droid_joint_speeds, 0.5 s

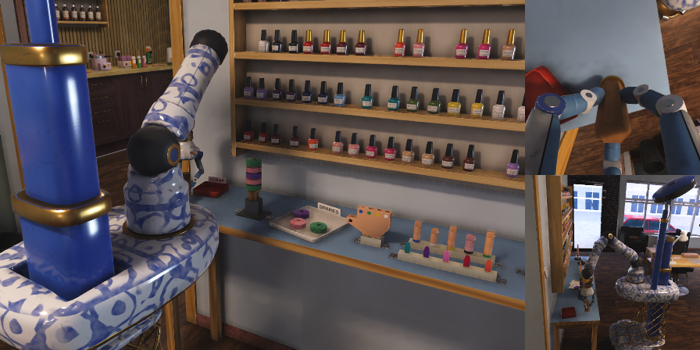R joints -8 48 40 97 -39 50 -69, 457 283 72, -1 -1 -100, -69 73 0, 21, tips 0 -18 145, 15 9 145, -17 9 146. Torso joints 447. Base. Camera -602 -709 563, 80 52 -31, 55 -84 0

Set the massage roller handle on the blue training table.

[-0.02, 0.05, -0.04, 0.00, -0.03, -0.05, 0.02, 0.88, 0.000, 0.000, 0.000, 0.000, 0.000, 0.000, 0.000, 0.000, 0.000, 0.000, 0.000, 0.000, 0.000]
